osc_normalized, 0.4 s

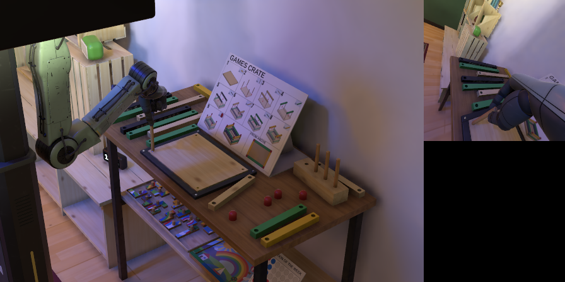R 445 124 144, 3 1 -100, 72 69 3, 0, tips 16 44 149, 23 69 151, 8 54 84, -14 51 75. Base. Camera -605 -1615 1289, 51 68 -52, 80 -60 0

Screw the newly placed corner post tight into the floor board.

[0.000, 0.000, 0.000, 0.000, 0.000, 0.000, 0.92, -0.006, -0.087, 0.018, -0.008, 0.083, 0.018, 0.000, 0.000, 0.000, 0.000, 0.000, 0.000, 0.000, 0.000, 0.000]
